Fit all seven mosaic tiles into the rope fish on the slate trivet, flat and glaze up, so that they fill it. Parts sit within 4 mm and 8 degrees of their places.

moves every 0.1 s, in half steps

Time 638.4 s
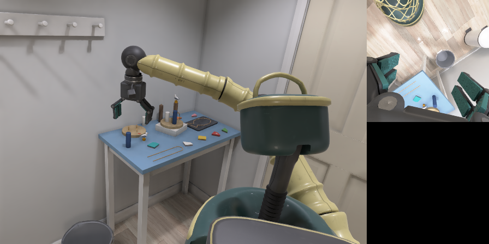C523 R459603478500600500402500521112e574577460

hold
B501500503
B504500511
B509500521
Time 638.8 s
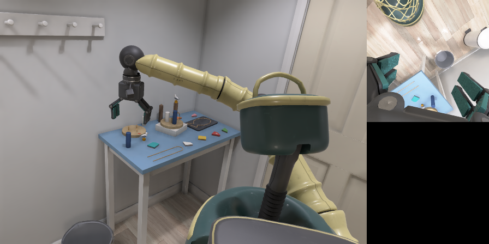C523 R457603477500600500402500518112e573577461

R497502500 B513500531
B516501541
B520501550
R498500499 B523501557
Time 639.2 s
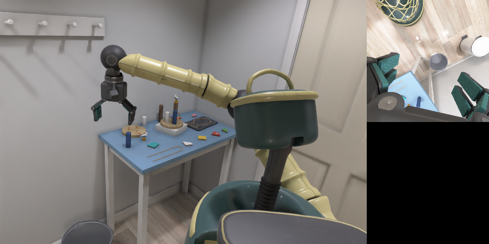C523 R441603470500600500400500505112e560577470

B526502564
R498500499 B529502570
B530502572
R500500500 B531502575
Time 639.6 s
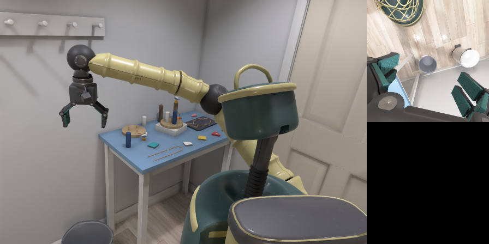C523 R419603455500600500401500483112e535577480

B532502577
B532502578
B531502576
B529502573
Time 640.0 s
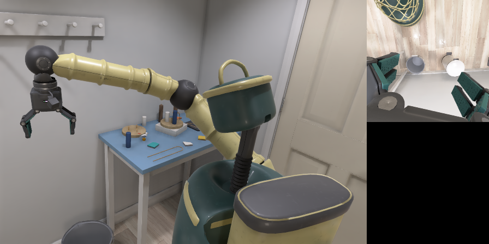C523 R399603434500600500408500460112e506577486

B527502568
B526502562
B523502554
B519501546
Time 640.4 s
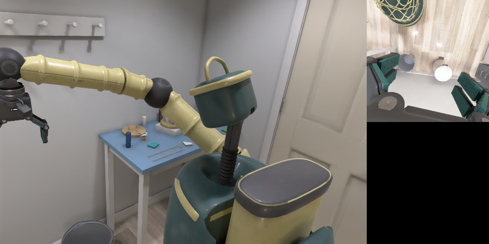C523 R387603415500600500417500444112e481577485

R501498498 B515501537
B512501529
R502500501 B508501518
hold
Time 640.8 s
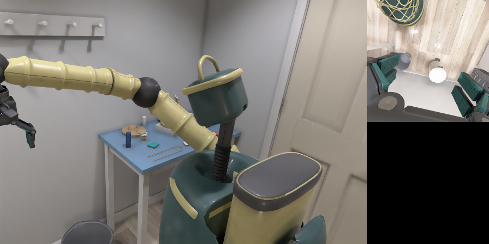C523 R383603407500600500422500438112e470577484

B507501496
R502498501 B519500485
B532500472
B543499462
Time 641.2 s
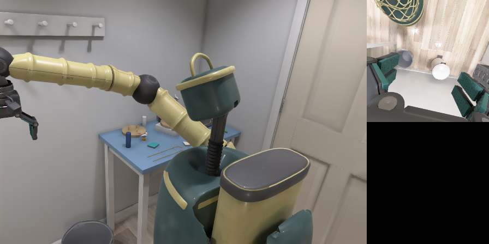C523 R377603424500600500418500442112e468577493

R502498504 B551498453
B557497449
B559497450
B557498453
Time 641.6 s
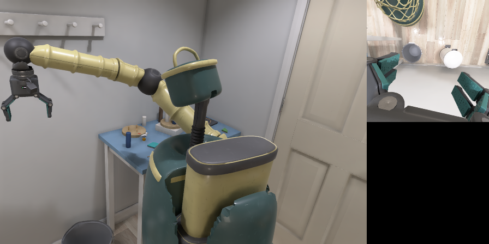C523 R369603470500600499411500455112e469577523

B551498457
B542498463
B530499475
B516499488
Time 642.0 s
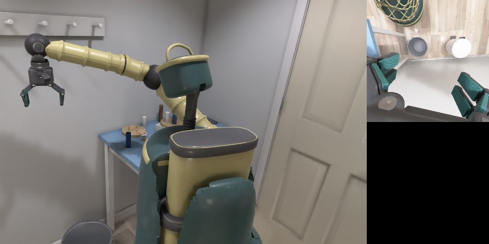C523 R367603499500600499407500464112e472577545

R499500489
hold
hold
hold
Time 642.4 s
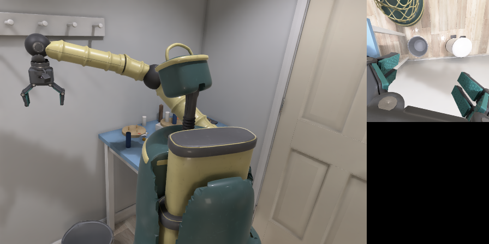C523 R367603499500600500407500464112e473577546

hold
R503500500 B500500500
R508500509500504500500e512490504
R516500521500508500500e527478511
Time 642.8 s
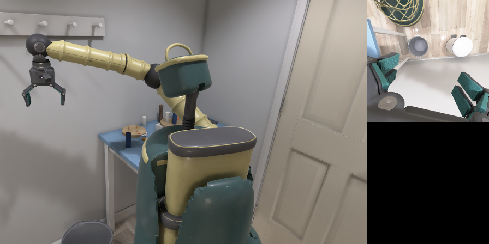C523 R368603501500600500406500466112e474576547

R534498538502512501500e549460519
R548498555502518501500e572446525
R561498570500524500500e581458540
R569496580498528499500e579478554
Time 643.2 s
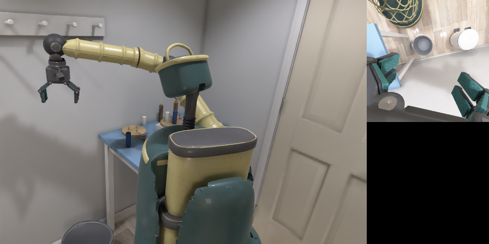C523 R379603513500600501402500481112e488567553

R571498584498528499500e581490558
R571498584500528500500
R571498584500528500500
R571498584500528500500
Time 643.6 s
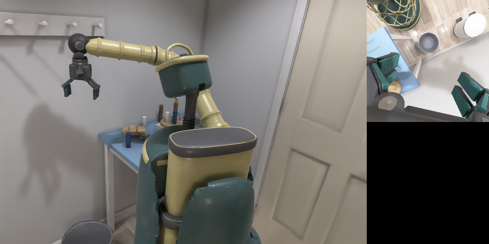C523 R395603532499600500400499503112e506565566

R571498584500528497500
R570498582500528497500
R570498582500530500500
R571500584500530500500
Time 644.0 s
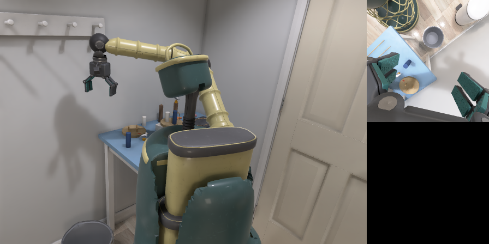C523 R409603549499600500403499523112e525565575

R572498582501528498500
R570498582501528498500
R570498582501528498500
R571500584500528500500
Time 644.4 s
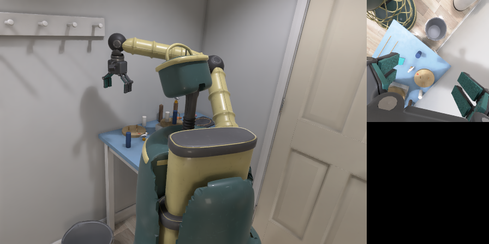C523 R427603570499600500411499546112e542565581

R570500582500528500500
R570498582500528497500
R571498581500528497500
R571498581500528500500
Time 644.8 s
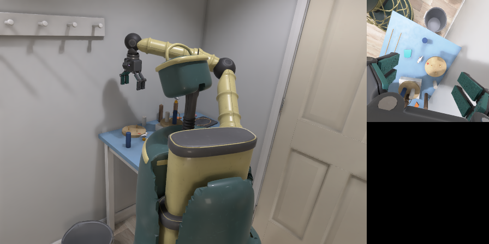C523 R442603589500600500423500564112e558568584

R571498584502528501500
R571498584501528498500
R570498582501530498500
R570500582501530498500
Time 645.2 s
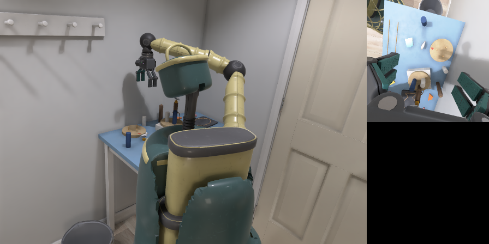C523 R458603608500600500440500580112e572570585

R571498581501528498500
R570498582500528500500
R570498582500528500500
R571500584501528498500
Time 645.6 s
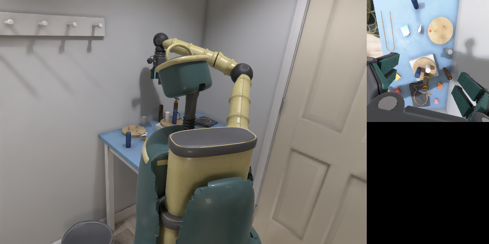C523 R474603626500600499459501591112e582573586

R570500582503528500500
R568500581503528500500
R570500582501528498500
R570500582501528498500
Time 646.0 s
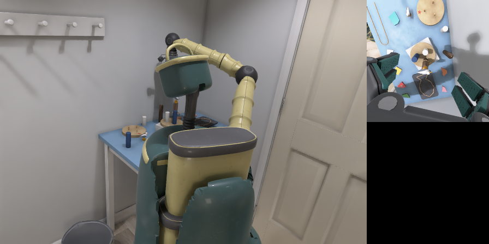C523 R489603645500600500480500598112e589575586

R570500582501528498500
R570504582500528500500
R568520584502530501500
R570538582503530500500
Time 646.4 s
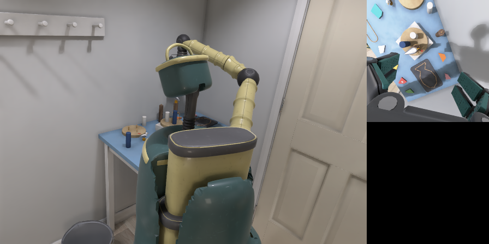C523 R505606664499600499502501600112e592579587

R570562582501528498500
R567580583501528498500
R568594584501528498500
R570596582503528500500
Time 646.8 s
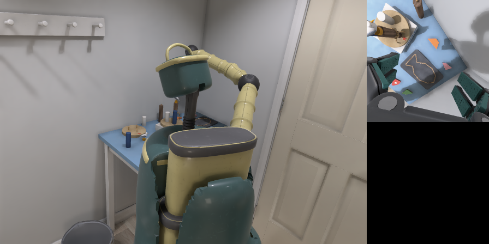C523 R521624683500600499524501597112e596587591

R563598577503526500500
R554598567503522500500
R539598550501516498500
R523594532503510500500
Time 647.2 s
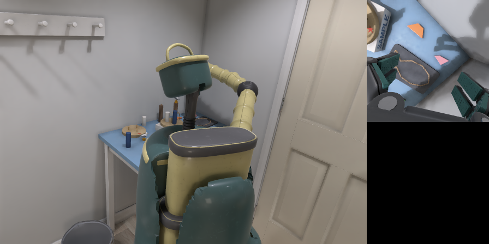C523 R532646696500600499539501592112e597598595

R509586515503506500500
R502572504
R498550499
R497530497
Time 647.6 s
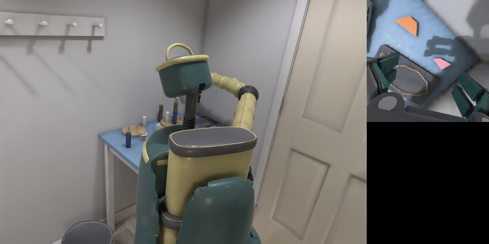C523 R533660697500600500540500591112e599604597

R498512499
hold
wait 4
R497498497
hold
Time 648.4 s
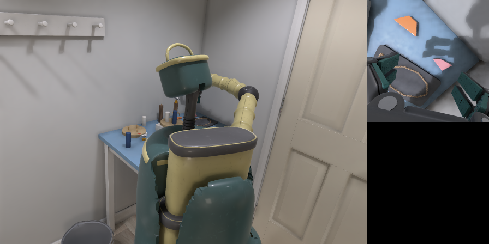C523 R533661697500600500540500592112e600605597

hold
hold
R505510509500500500494
R512526520
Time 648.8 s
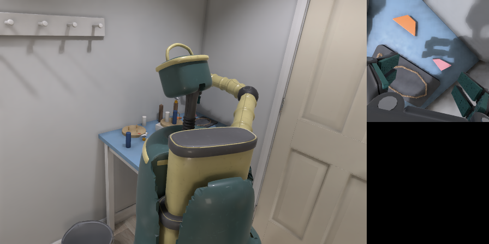C523 R534663698500600500540500592109e599605597

R522548533500502500500
R529560544
R524566537500502500500
R515560523
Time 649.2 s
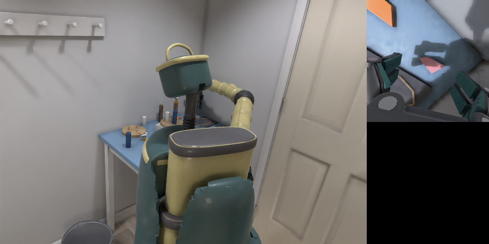C523 R539677707500600500542500591106e596612601

R505542509
R502524501
R498510499
hold
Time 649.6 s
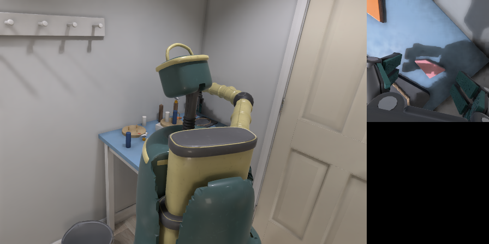C523 R539682707500600500542500591106e596615601

hold
R500500500500500500460
R503502500500500500460
R501500498500500500460
R498498499500500500467
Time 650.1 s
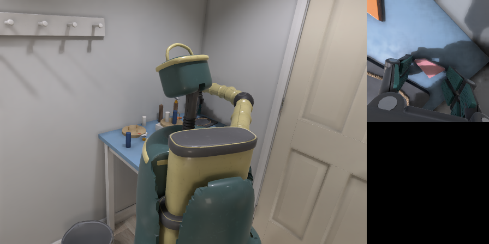C523 R540682707500600500542500591066e596616601

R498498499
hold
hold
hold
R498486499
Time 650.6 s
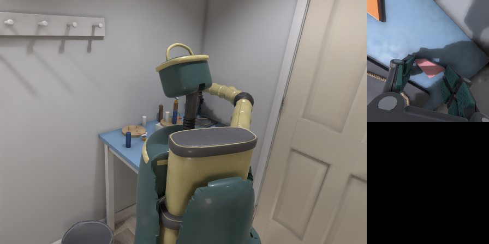C523 R540682707500600500542500591065e596616601

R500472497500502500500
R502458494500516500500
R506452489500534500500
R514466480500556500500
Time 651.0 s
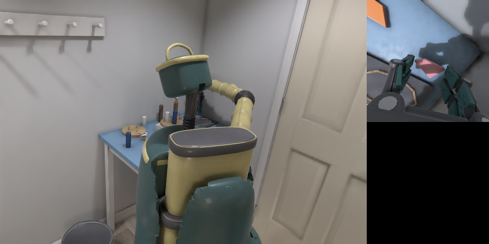C523 R540674706500600500553500585066e597612600

R520486472500576500500
R522496469499588502500
R521498471499592502500
R522498469500594500500
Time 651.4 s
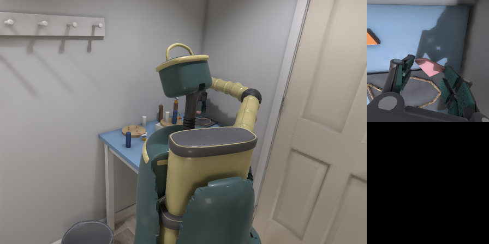C523 R545672700500600500594500535065e605607596

R521498468500594500500e539490480
R522498466499594502500e539490480
R522498469499594502500
R522498469500594500500
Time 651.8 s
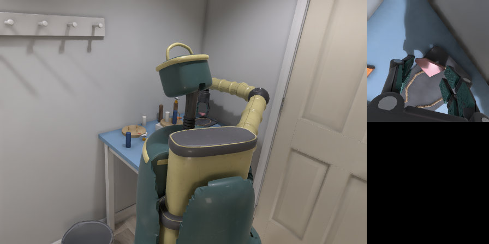C523 R550672693500600500593500464065e614604591

R521498468500594500500
R522498469499594502500
R522498469499594502500
R521498468499594502500
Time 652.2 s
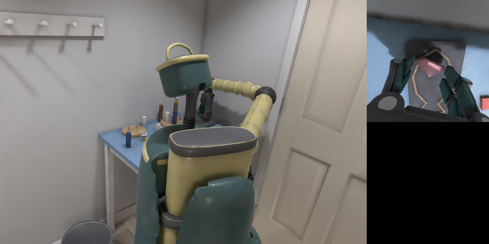C523 R556673686500600501545501411065e621600586

R520500470500588500500
R517504475498572499500
R512508482497554500500
R506508489499532502500
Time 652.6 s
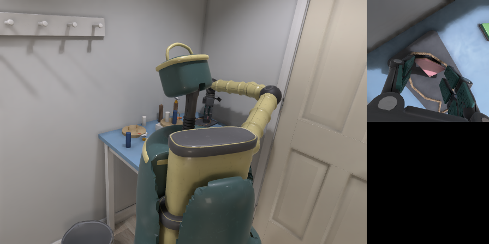C523 R560674681500600500491500400065e626598582

R501506496500512500500
hold
hold
hold
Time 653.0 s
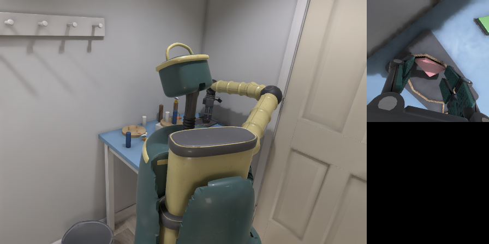C523 R560675681500600500486500401065e626598582

R497500500500502500500
R494500501500504500500
R496502499
R498506499
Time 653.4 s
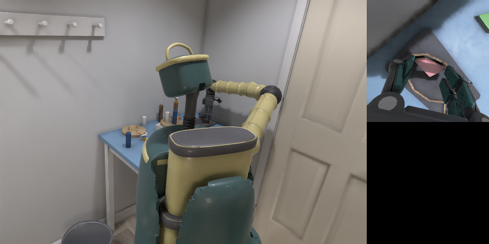C523 R559675681500600500484500401065e625598582

R500512500
R500518500
R500516500
R500508500
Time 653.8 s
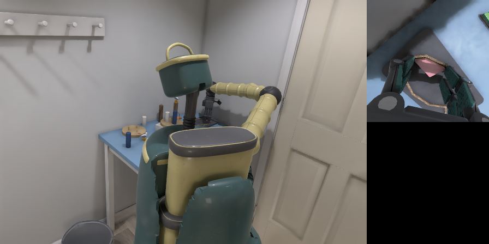C523 R559678681500600500484500401065e625599583

R500506500
hold
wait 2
R498500499
hold
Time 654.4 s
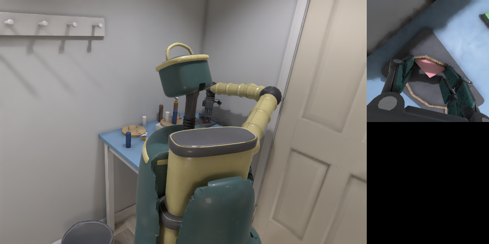C523 R560679681500600500484500401065e626599583

hold
hold
R498498499
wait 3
R500498500500500500513
R500500500
